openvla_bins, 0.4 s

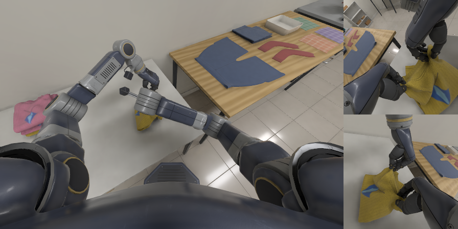R -87 -19 573, -21 53 82, 35 -75 57, 2, tips 16 40 123, 20 58 125, 5 56 126, -13 51 122, -27 52 109. L -117 -122 632, -21 53 82, -98 -8 -19, 0, tips 17 -38 124, 21 -52 126, 3 -45 124, -12 -47 122, -28 -49 109. Base. Head 0 60. Camera 1414, 0 -50 -87

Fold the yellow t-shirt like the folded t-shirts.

129 129 128 128 129 129 0 128 128 128 128 128 128 128 128 128 128 128 128 128 128 128 129 129 129 128 128 128 0 128 128 128 128 128 128 128 128 128 128 128 128 128 128 128 128 128 128 128 128
